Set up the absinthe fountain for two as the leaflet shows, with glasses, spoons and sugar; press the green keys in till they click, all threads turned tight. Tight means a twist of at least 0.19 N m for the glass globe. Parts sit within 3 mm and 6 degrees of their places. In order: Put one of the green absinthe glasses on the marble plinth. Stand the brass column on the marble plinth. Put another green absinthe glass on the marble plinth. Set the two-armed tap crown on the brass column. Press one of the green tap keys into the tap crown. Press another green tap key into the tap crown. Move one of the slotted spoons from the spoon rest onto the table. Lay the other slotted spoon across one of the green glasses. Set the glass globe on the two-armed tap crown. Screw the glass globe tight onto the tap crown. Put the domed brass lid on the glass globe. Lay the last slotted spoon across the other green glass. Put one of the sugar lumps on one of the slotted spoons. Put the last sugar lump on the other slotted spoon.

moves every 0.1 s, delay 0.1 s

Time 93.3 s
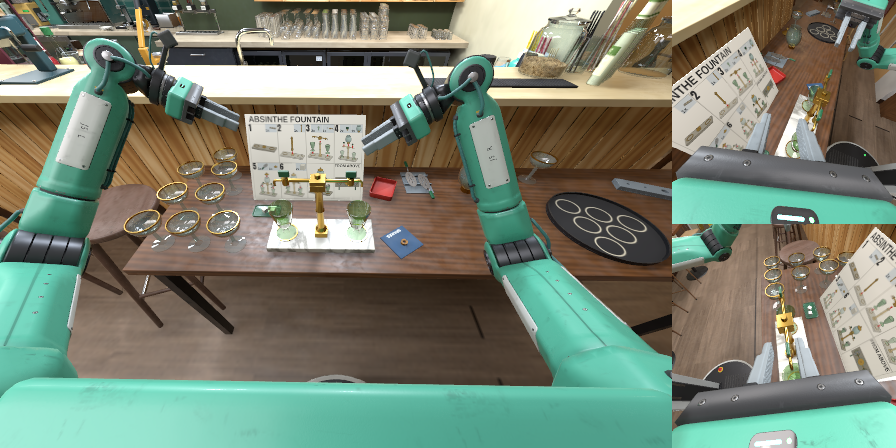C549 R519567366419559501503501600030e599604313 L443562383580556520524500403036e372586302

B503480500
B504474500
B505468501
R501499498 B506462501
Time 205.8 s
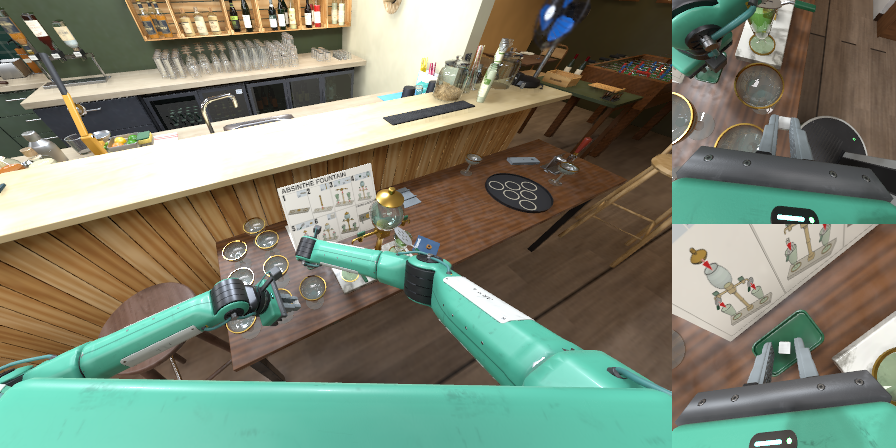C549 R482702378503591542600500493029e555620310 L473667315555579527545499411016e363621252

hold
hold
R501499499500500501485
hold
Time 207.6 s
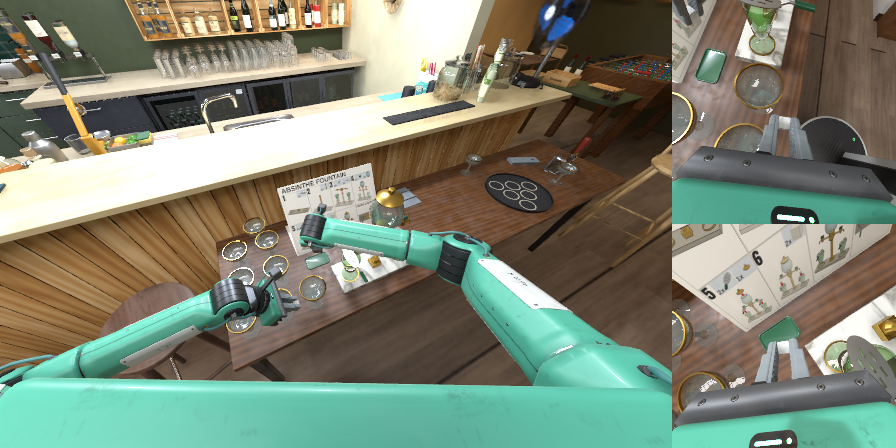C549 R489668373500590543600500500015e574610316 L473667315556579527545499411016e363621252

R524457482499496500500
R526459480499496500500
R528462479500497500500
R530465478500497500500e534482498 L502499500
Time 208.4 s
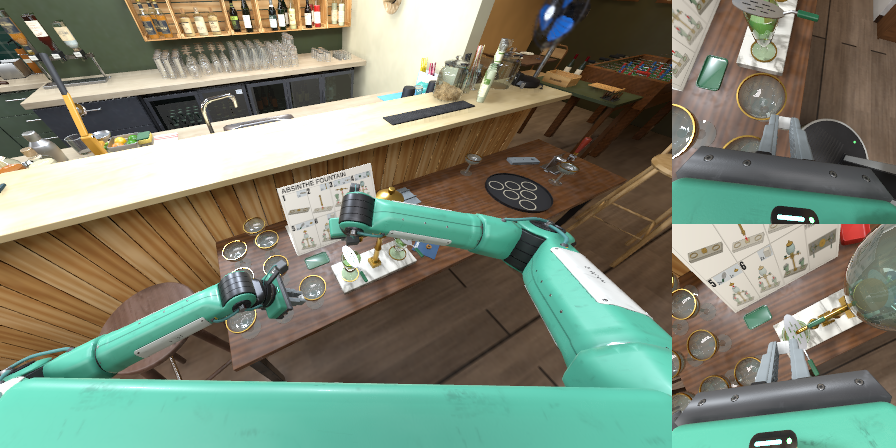C549 R513636355495590543599500512015e604596315 L477666321556579527545499411016e367624256

R543482478499495500500 L530495535
R545487480499495500500 L530495534500501501500
R546493483499495500500 L529495534
R547498486500495500500 L529494536501501500500
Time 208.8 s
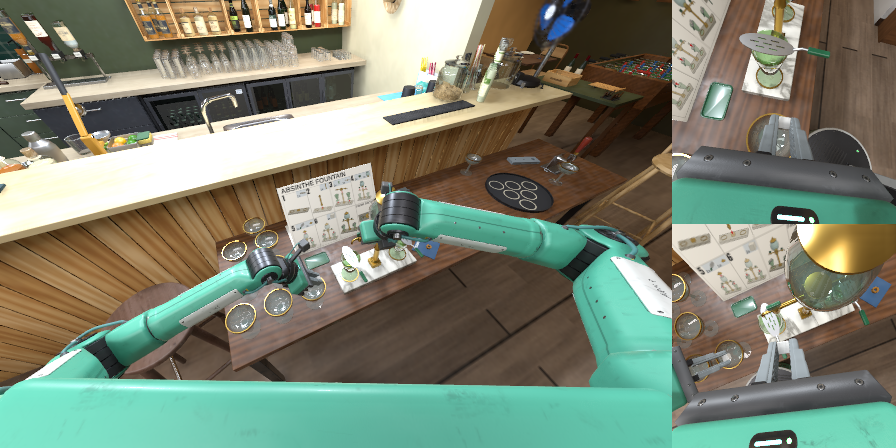C549 R531629346492590542598500519015e623590305 L490664336555579526543499410016e380631270

R547505492500495500500 L530494536
R546511499500494500500e538487460 L528495534500501500500
R543519507499494500500 L524496528
R538524514499495500500 L517497521
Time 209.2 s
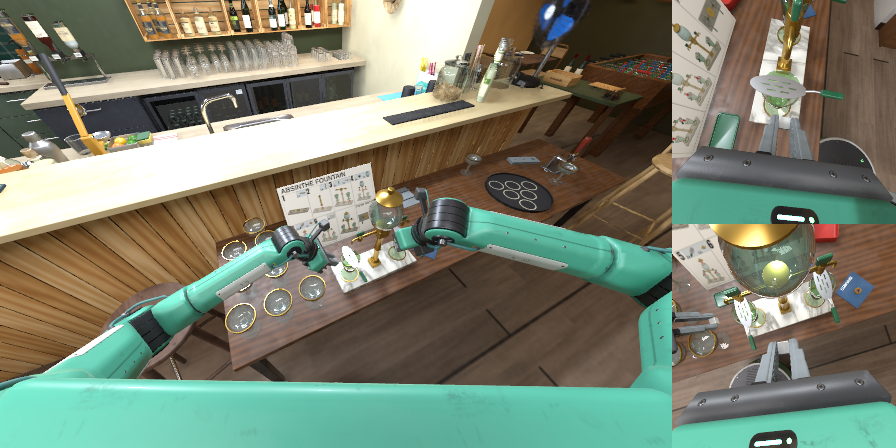C549 R551632344488590541596500528015e641586288 L502662352556579525542499409016e395633284

R532528521500495500500 L509498511
R526530527501495500500 L501498503
R520531531501496500500
R516531533500496500500
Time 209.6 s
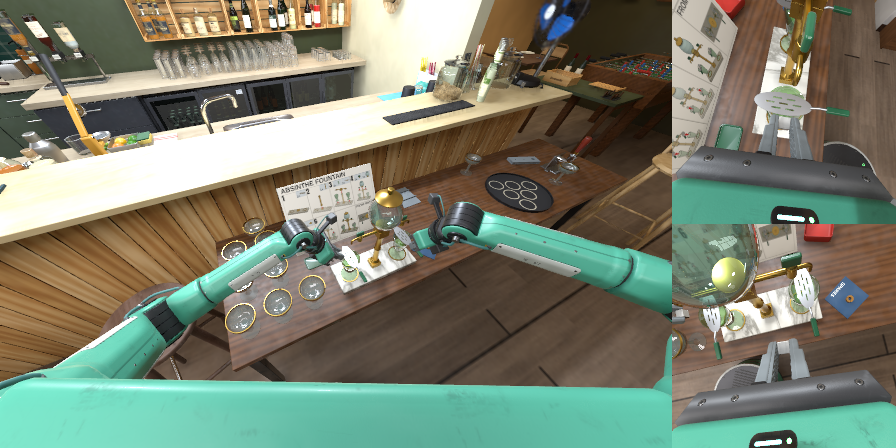C549 R565645355485591540594500535015e648585278 L506662357556579525542500409016e400633289

R512530535500496499500
R509529535500497499500e486509517
R505524530501498500500
R503518523501498500500
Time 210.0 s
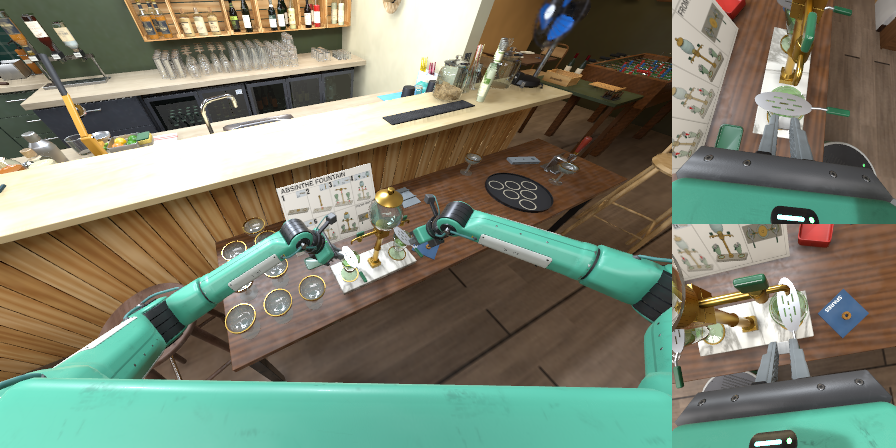C549 R571659370483591538592500540015e644589282 L506662356556579525542500409016e400633289

R501509512
hold
hold
hold
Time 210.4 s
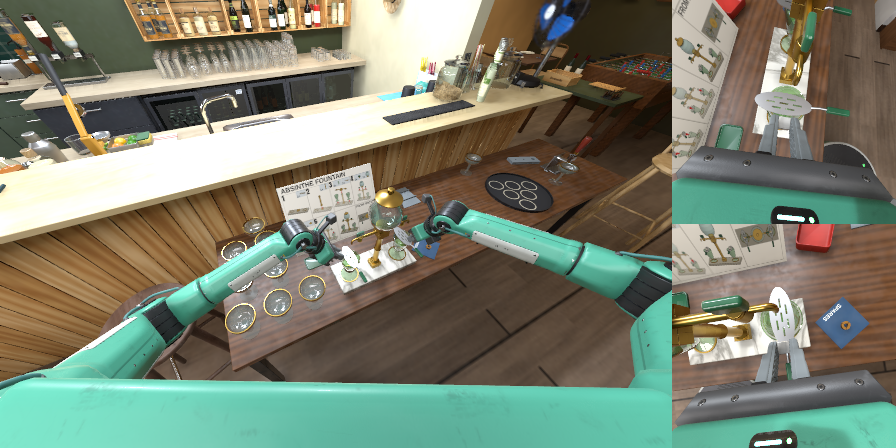C549 R572663375483591539591500541015e641592285 L506662356556579525542500409016e400633289

hold
hold
R498499499
L498499499
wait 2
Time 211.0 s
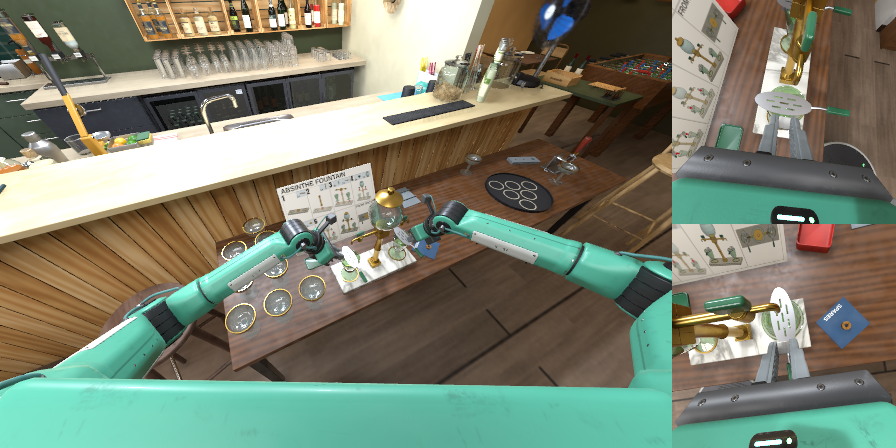C549 R572663375483591539591500541015e641592285 L506662356556579525542500409016e400633289

hold
R498499499e498507499
Re496518495
Re494527491
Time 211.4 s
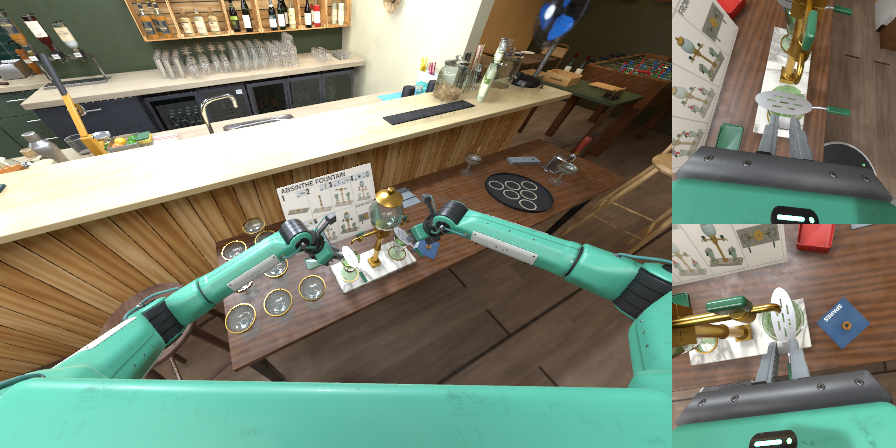C549 R571663375483591539591500541015e640593285 L506662356556579525542500409016e400633289

Re492530489
Re489531489
R499499499e487531489
R499499499e485532490
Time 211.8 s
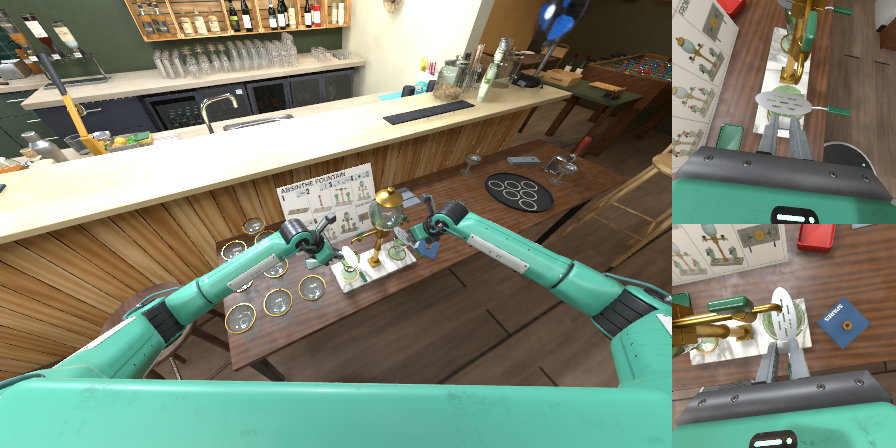C549 R571663375483591539591500541015e637605280 L506662356556579525542500409016e400633289

Re483532490
Re481532490
Re478532490
Re475532491
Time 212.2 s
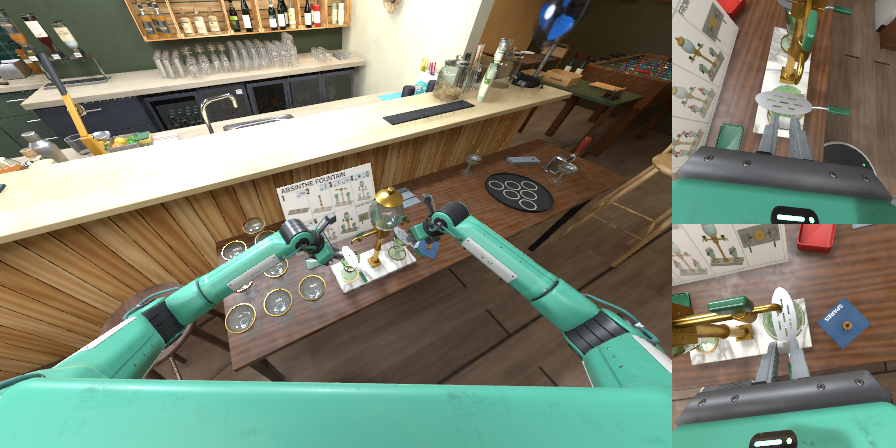C549 R572663375483591539591500541015e631618275 L506662356556579525542500409016e400633289

R499498500e472531492
Re469530493
R499499499500500500500e470526494
Re481515497
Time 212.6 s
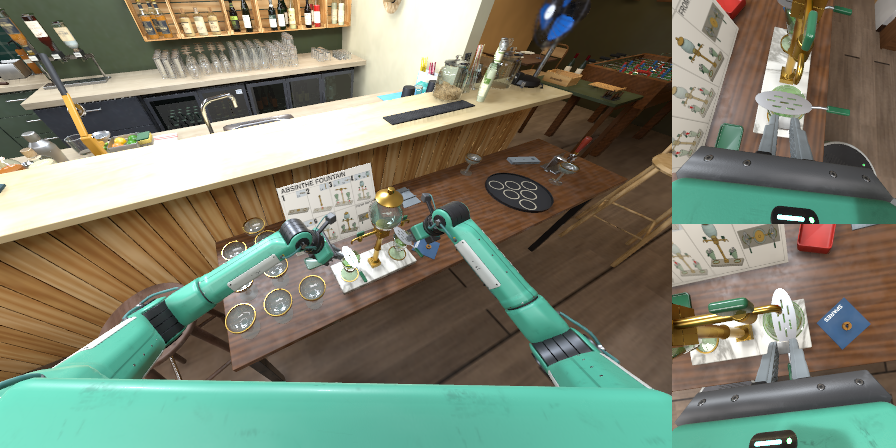C549 R572662375483591538591500541015e619632271 L506662356556579525542500409016e400633289

hold
hold
R498501507 L507501502
R495504514 L514504504
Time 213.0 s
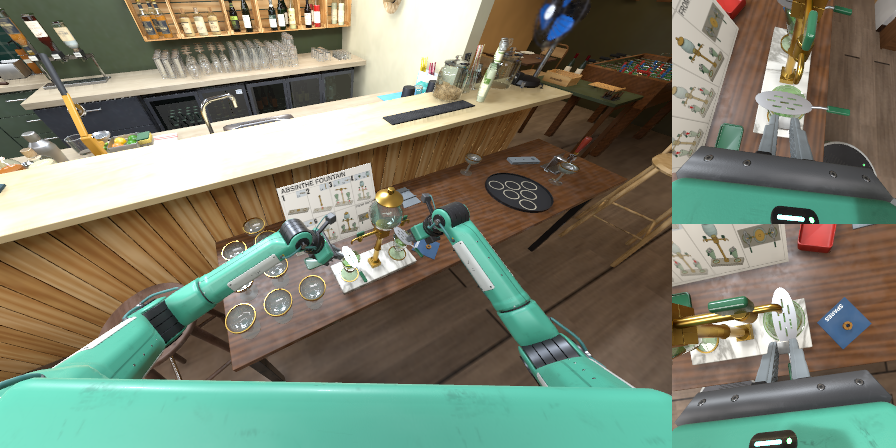C549 R572663375483591538591500541015e615636270 L506662357556579525542500409016e400633289

R493507518 L517506506
R493509519 L518507506
R495509514 L515506504
R496506509 L510505502
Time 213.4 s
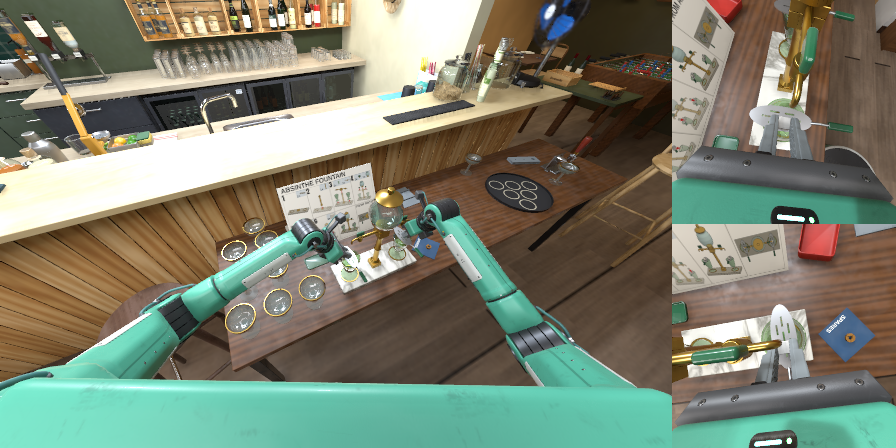C549 R569667383483591538591500541015e611635275 L514665359556579525542499409016e407634291

R498502503 L503503500
hold
hold
hold
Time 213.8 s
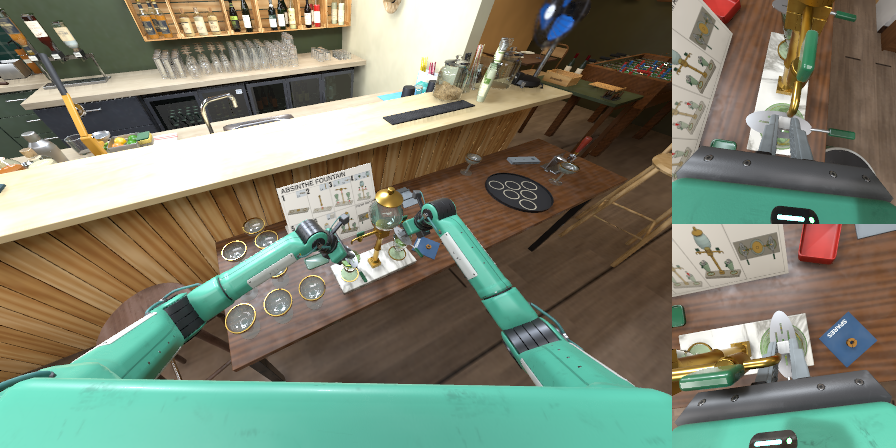C549 R568668385483591538591500541015e609635277 L515666360556579525542500409016e410635292

L500499499
hold
R500499499
L500499499
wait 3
R500499498
R499500498
L499500499
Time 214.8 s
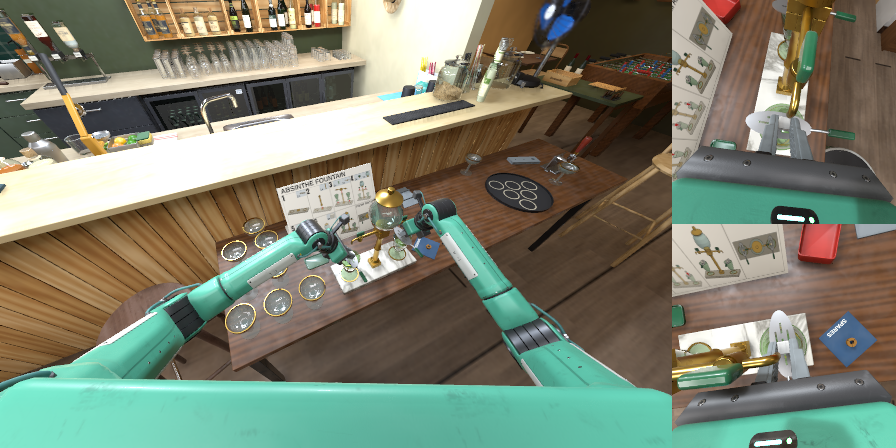C549 R569668385483591538591500541015e609635277 L516666360556579525542500409016e410635292

R499501499 L499501499
R499501499 L499501499
R499501498 L499501499
hold
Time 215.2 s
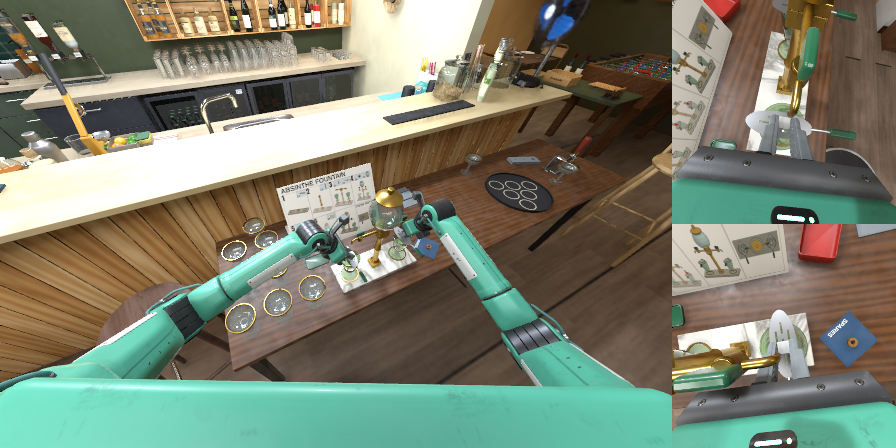C549 R568669385483591538591500541015e609635277 L516667360556579525542500409016e410635292

R500500499 L500501499
R500501499
L500500499
R499500499 L499500499
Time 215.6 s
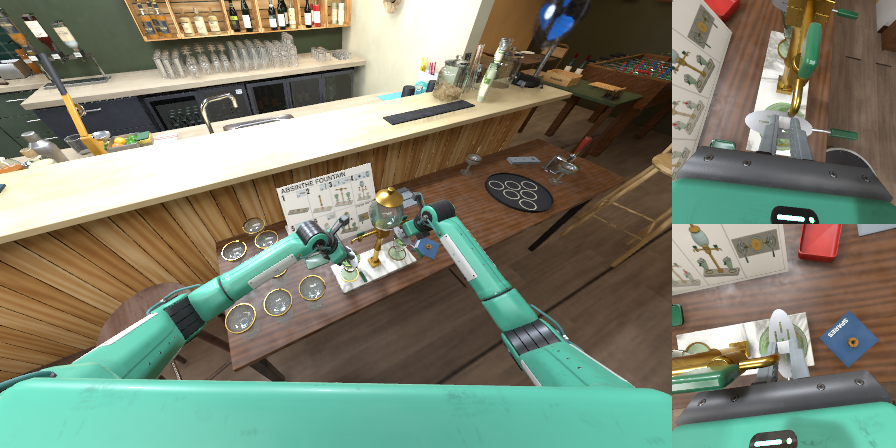C549 R569670385483591538591500541015e609635277 L516668360556579525542500409016e410635292

R499500499 L499501498
R499501499
R499499499 L499499499
hold
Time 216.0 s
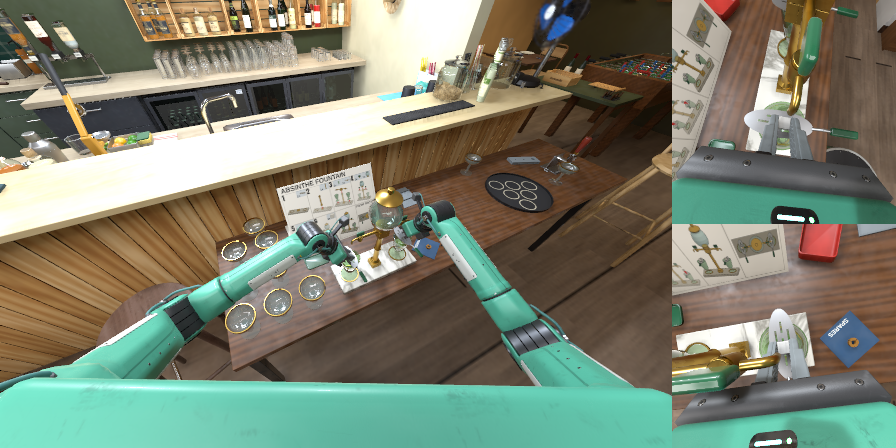C549 R568670385483591539591500541016e609636277 L516668360556579525542500409016e410635292

hold
R500499499
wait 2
R500499499500500500513 L500499499500500500513
hold
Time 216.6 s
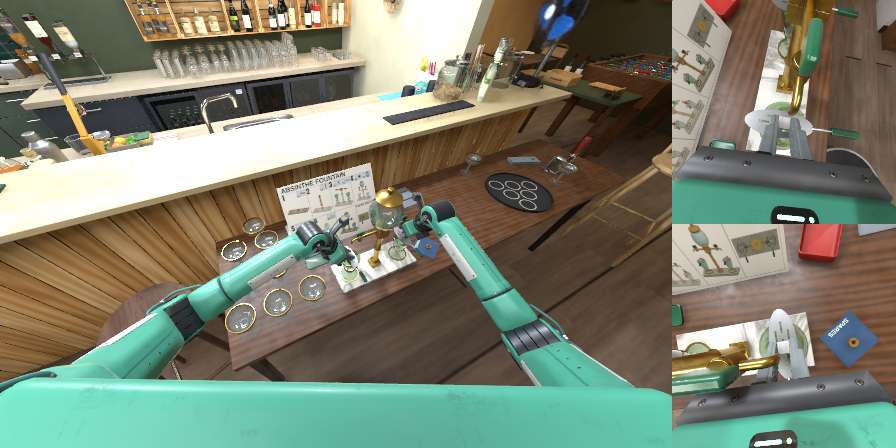C549 R568670385483591538591500541015e609635277 L516668360556579525542500409016e410635291

hold
hold
R499498499
R500492497 L496492497
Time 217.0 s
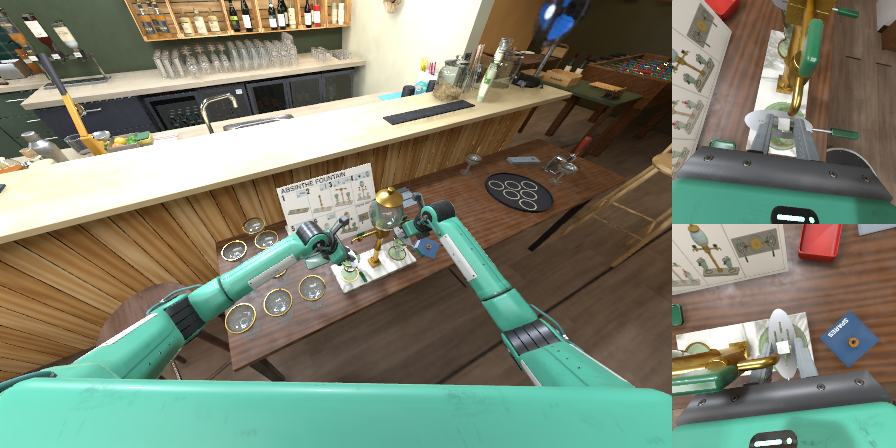C549 R569670385483591538591500541028e609635277 L516668360556579525542500409029e410635292

R501484494 L491483495
R503475490501500500500 L485476493
R504470486 L480474489
R504470480502500501500 L472478484
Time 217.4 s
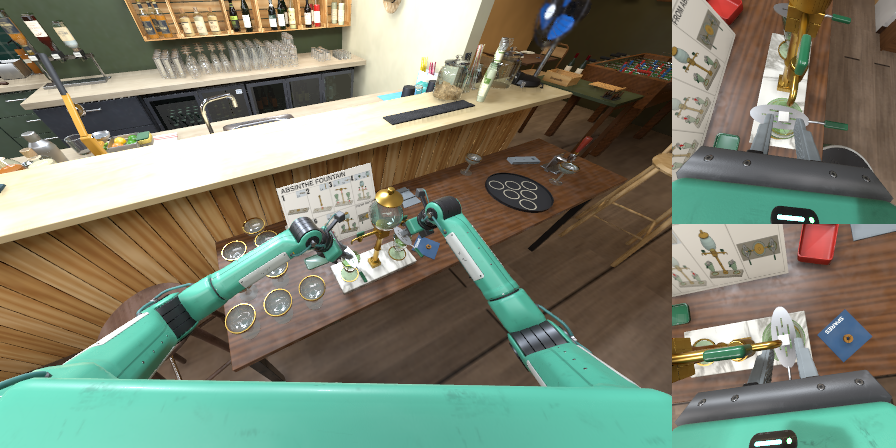C549 R570662382483590539591500541028e611634276 L511660358556579526542500409029e406633291

R503473474504500502500 L464486480
R502477467505499503500e516504473 L459493477
R502479461506499503500e517504466 L457497475501501500500
R502481458507500503500e518502462 L462499477
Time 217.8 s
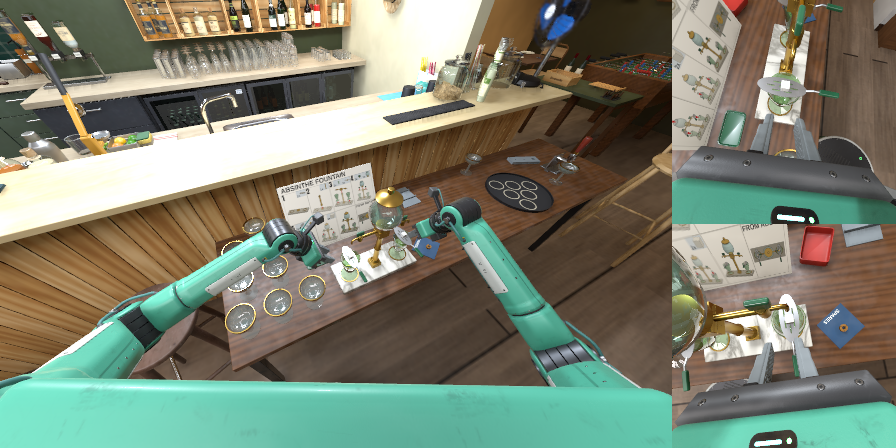C549 R571651370480587545591500542028e619634267 L495655349556579526542500409029e391630285

R503481457507500504500e519500459 L469500481
R503483459507499504500e518498459 L482500489
R503483460507499503500e517496459 L493499496
R503485465506499503500
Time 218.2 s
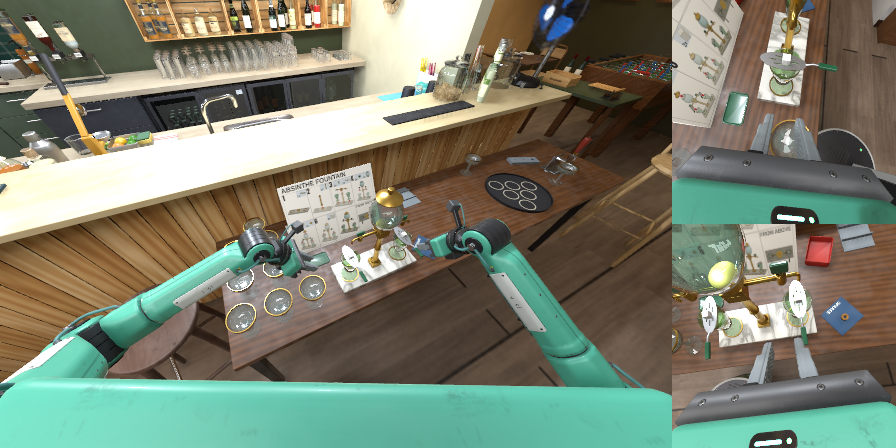C549 R572643352475580554591499543028e627634250 L484655343556579526541501409029e378627276

R502487471504500503500
R500492482503500502500
R499497492
hold
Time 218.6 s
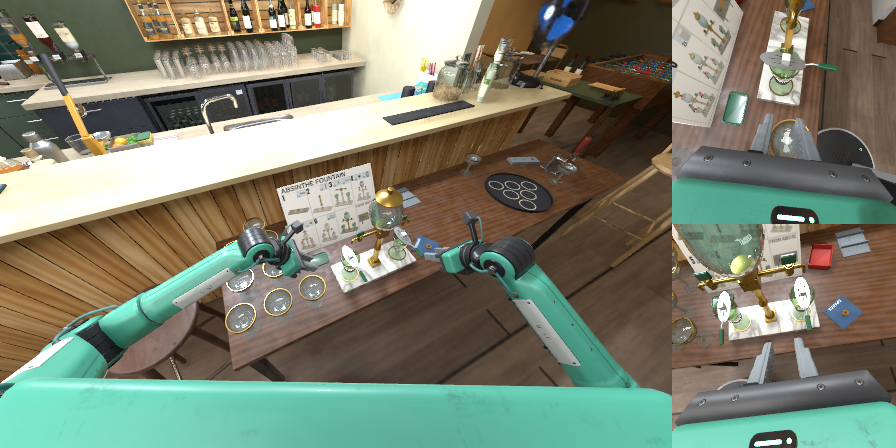C549 R572639342472576559590500543028e632632236 L484655343556579526541500409029e378626276

R500499500
hold
hold
hold
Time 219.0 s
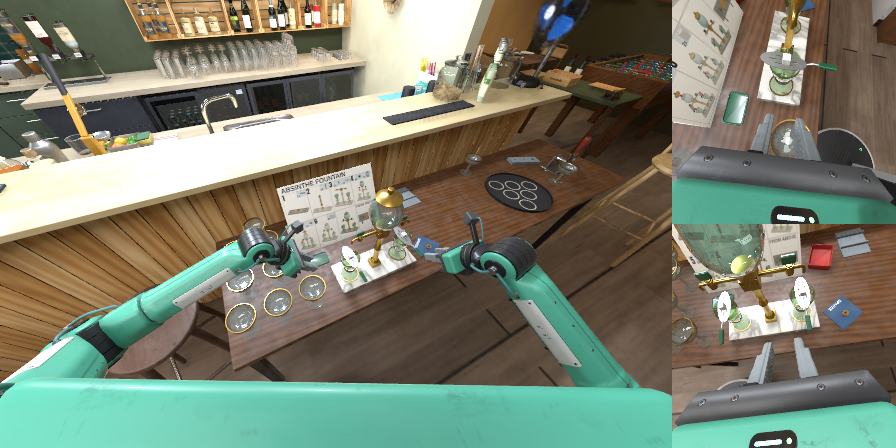C549 R573639341472576559590500543028e632632235 L484655343556579526541500409029e378626276

hold
hold
hold
hold
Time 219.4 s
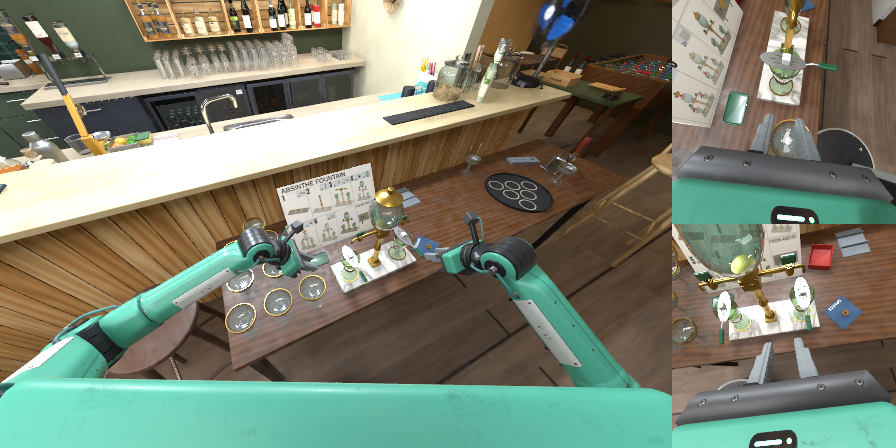C549 R573639341472576558590500543028e632632235 L484655343556579526541500409029e378626276

hold
hold
hold
hold
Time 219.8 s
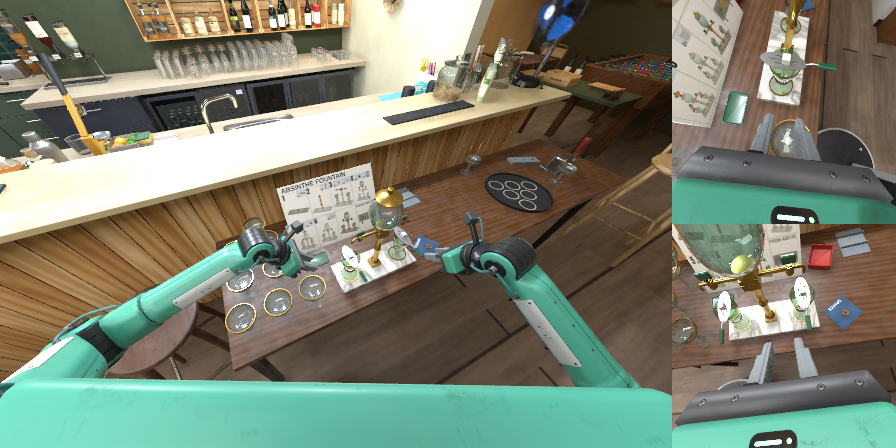C549 R573639341472576558590500543028e632632235 L484655343556579526541500409029e378626276

done
